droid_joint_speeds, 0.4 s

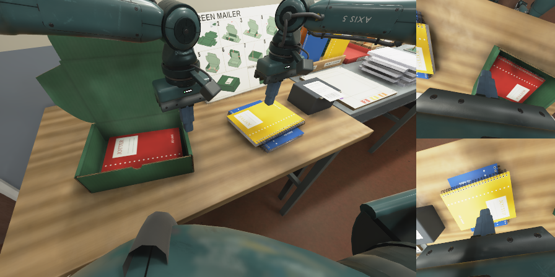R joints 118 52 -116 94 -73 87 -155, 481 -296 110, 0 -1 -100, -22 98 -1, 0. L joints 119 3 -111 86 122 -76 86, 424 -48 114, -1 0 -100, -22 98 0, 0. Torso joints 268. Base. Head -14 46. Camera 107 -18 396, 67 -17 -72, -24 -97 0

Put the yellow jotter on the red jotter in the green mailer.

[0.00, 0.00, 0.00, 0.00, 0.00, 0.00, 0.01, 1.00, 0.00, 0.01, 0.00, 0.01, 0.00, 0.00, 0.00, 1.00, 0.000, 0.018, -0.101, 0.040, 0.00, 0.00]
